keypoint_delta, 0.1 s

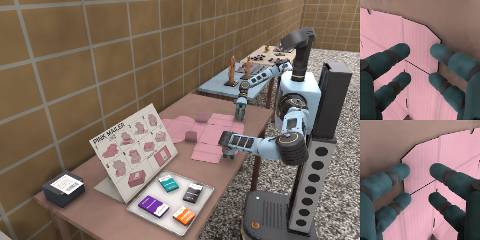R 376 752 1484, -23 70 -68, -22 -72 -66, 19, tips 19 -18 131, 19 18 131, -19 18 131, -19 -18 131. L 250 750 1106, 23 70 68, -22 72 -66, 20, tips 18 18 131, 19 -18 131, -19 -18 131, -19 18 131. Base. Camera 789, -1 46 89, 100 2 0

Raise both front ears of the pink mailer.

R500504500500503502498496496t500500500i500500500m500500500r500499500 L500504501498503496500496502t500500499i500500500m500500500r500500500
